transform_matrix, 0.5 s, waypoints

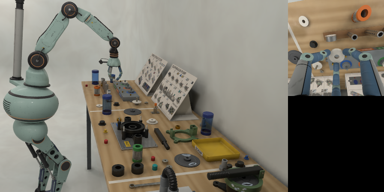R 399 -248 154, -2 0 -100, 91 41 -1, 38, tips 0 -25 146, 25 14 146, -24 15 146. Base. Camera -811 -1753 641, 68 67 -30, 71 -70 5
matrix: -0.412 0.911 -0.016 0.399 0.911 0.412 0.003 -0.248 0.010 -0.014 -1.000 0.154; gripper: 0.038; thumb: 0.000 -0.025 0.146; index: 0.025 0.014 0.146; middle: -0.024 0.015 0.146
base: 0.000 0.000 0.000

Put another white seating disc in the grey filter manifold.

matrix: -0.491 0.871 -0.011 0.515 0.871 0.491 0.002 -0.273 0.007 -0.009 -1.000 0.131; gripper: 0.024; thumb: 0.000 -0.021 0.145; index: 0.017 0.011 0.144; middle: -0.017 0.011 0.143
